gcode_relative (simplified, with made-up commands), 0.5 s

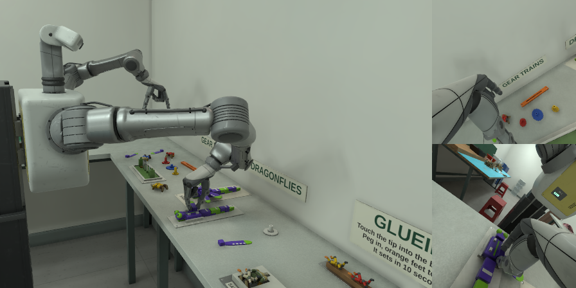R 451 -194 39, -6 2 -100, -99 10 6, 3, tips 17 38 133, 17 66 135, 7 48 68, -11 46 60. L 536 366 304, 0 0 -100, -100 -1 0, 72, tips 9 9 133, 16 -111 134, 6 -47 80, -11 -44 72. Base. Camera -75 -1167 545, 51 82 -25, 85 -52 4

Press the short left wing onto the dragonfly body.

T1 G91 G1 X0.2 Y0.3 Z8.7 A0.0 B0.0 C0.0 S5.9
T1 M100 (thumb) -3.5 -27.6 9.5
T1 M100 (index) -5.1 29.1 11.4
T2 G91 G1 X31.9 Y60.9 Z-48.4 A0.2 B-0.1 C21.9 S43.9
T2 M100 (thumb) 2.7 -14.9 0.2
T2 M100 (index) 0.1 16.3 -0.3
